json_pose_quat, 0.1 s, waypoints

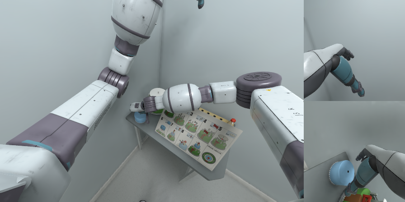R 610 170 65, 47 -6 -88, 15 99 1, 80, tips 21 -11 152, 22 125 154, 9 54 93. L 732 -119 720, 38 -55 -74, -79 22 -57, 119, tips 22 14 152, 30 -130 154, 6 -130 154. Base. Camera 123 11 688, 70 9 -71, 13 -99 0
{"right": {"position": [0.610, 0.170, 0.065], "rotation": [0.242, 0.072, 0.967, -0.012], "gripper": 0.080, "thumb": [0.021, -0.011, 0.152], "index": [0.022, 0.125, 0.154], "middle": [0.009, 0.054, 0.093]}, "left": {"position": [0.732, -0.119, 0.720], "rotation": [0.008, -0.510, 0.782, -0.359], "gripper": 0.119, "thumb": [0.022, 0.014, 0.152], "index": [0.030, -0.130, 0.154], "middle": [0.006, -0.130, 0.154]}, "base": [0.000, 0.000, 0.000]}

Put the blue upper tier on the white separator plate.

{"right": {"position": [0.609, 0.169, 0.050], "thumb": [0.021, -0.011, 0.153], "index": [0.021, 0.127, 0.154], "middle": [0.009, 0.054, 0.091]}, "left": {"position": [0.733, -0.120, 0.719], "rotation": [0.011, -0.513, 0.781, -0.356], "thumb": [0.021, 0.013, 0.152]}}
